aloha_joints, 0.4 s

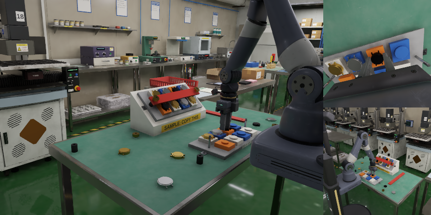R joints 12 39 116 0 25 -14, 374 -66 44, 0 0 -100, 2 -100 0, 35. Torso joints 527. Base. Camera -129 871 404, 66 -70 -27, -72 -69 3
[0.210, 0.678, 2.025, 0.006, 0.436, -0.238, 0.32, 0.527, 0.000, 0.000, 0.000]

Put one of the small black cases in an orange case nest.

[0.207, 0.678, 2.026, 0.001, 0.435, -0.231, 0.45, 0.527, 0.000, 0.000, 0.000]
